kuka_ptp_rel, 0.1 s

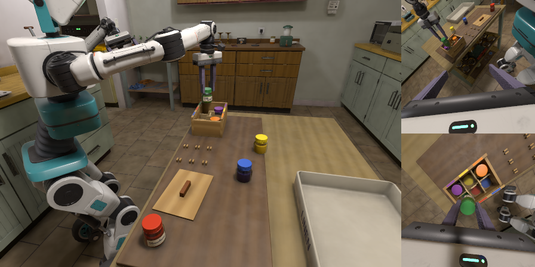R joints 103 27 -97 56 -80 96 126, 597 -232 189, -1 0 -100, -99 11 1, 44. L joints 58 61 -27 109 -62 87 -52, 421 181 296, 9 -75 -65, -97 7 -22, 128. Torso joints 311. Base. Camera -61 -994 503, 55 69 -48, 77 -63 -2

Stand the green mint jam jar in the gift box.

R: PTP_REL {A1 -0.22, A2 -0.60, A3 -0.03, A4 -0.80, A5 -0.07, A6 -0.13, A7 -0.21}
R: GRIP(37.9)
L: PTP_REL {A1 -0.05, A2 0.04, A3 0.03, A4 -0.03, A5 0.03, A6 -0.01, A7 -0.07}
